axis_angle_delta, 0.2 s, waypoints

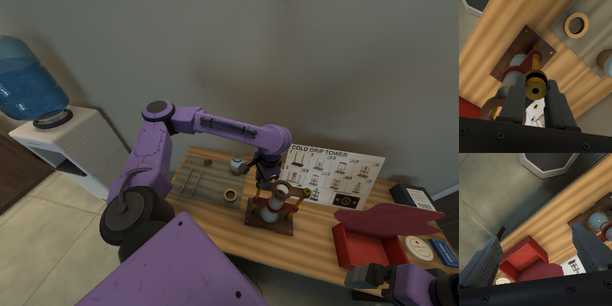R 281 -159 414, 0 0 -100, 0 100 0, 94. L 409 173 304, 0 0 -100, 52 86 -1, 27. Base. Head 43 48. Camera 108 54 795, 49 46 -74, 68 -73 0

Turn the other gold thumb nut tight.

right position: 0.0 0.1 0.1
left position: 0.1 -0.1 0.1; rotation: 0.00 0.00 -1.00 39.0; gripper: 2.2
base: 0.0 0.0 0.0
